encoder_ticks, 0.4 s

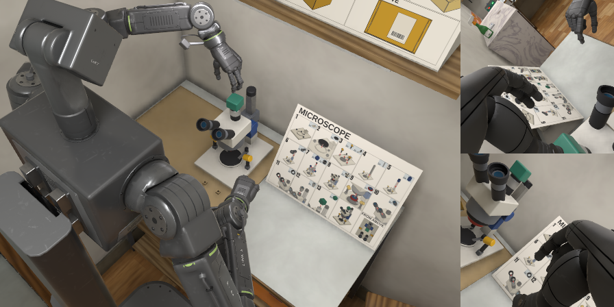R joints -19 41 -31 131 -17 -38 45, 373 -129 228, 40 15 -91, 85 31 42, 31, tips 13 9 104, 13 69 105, 5 37 62, -8 34 55, -18 33 50. L joints 79 35 -80 82 108 -68 -56, 549 80 394, 6 0 -100, 9 100 1, 56, tips 13 -5 105, 20 -74 106, 5 -73 106, -8 -34 56, -18 -33 50. Torso joints 927. Base. Camera -182 -554 1278, 47 40 -78, 64 -76 0
1829,2515,1698,3538,1850,1617,2563,31,13,9,104,13,69,105,5,37,62,-8,34,55,-18,33,50,2952,2446,1142,2978,3276,1278,1416,56,13,-5,105,20,-74,106,5,-73,106,-8,-34,56,-18,-33,50,927,0,0,2048

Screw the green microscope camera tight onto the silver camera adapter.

1831,2513,1696,3534,1849,1619,2562,30,13,10,104,13,69,105,5,37,62,-9,34,55,-18,33,49,2952,2446,1142,2977,3277,1277,1416,56,13,-5,105,20,-73,106,5,-73,106,-8,-34,56,-17,-33,50,927,0,0,2048
